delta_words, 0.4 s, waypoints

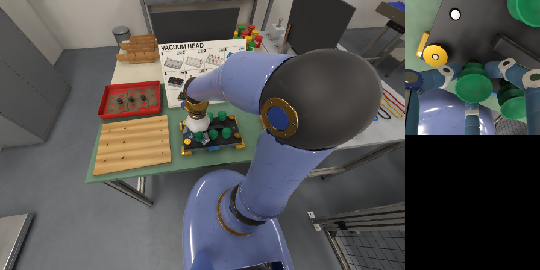R -17 554 348, 0 100 1, 99 0 15, 32, tips 0 -22 146, 21 12 145, -22 12 145. Base. Head -9 57. Camera 635, 0 84 54, 100 0 0

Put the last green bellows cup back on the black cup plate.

R right 1 down 1 ccw 2 open 5t500497500i502501500m498502499 B500500500 E500499
